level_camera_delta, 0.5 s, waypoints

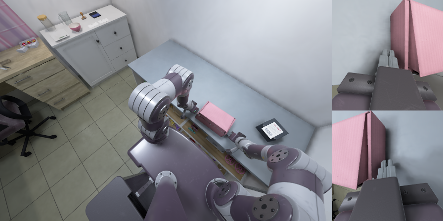R 436 755 198, 5 80 60, 81 31 -49, 4. L 228 756 378, 59 80 13, 58 -30 -76, 5. Base. Camera 790, 0 89 45, 100 0 0

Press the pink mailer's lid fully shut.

R499501500500500500503 L502501502500500500503 B500500500
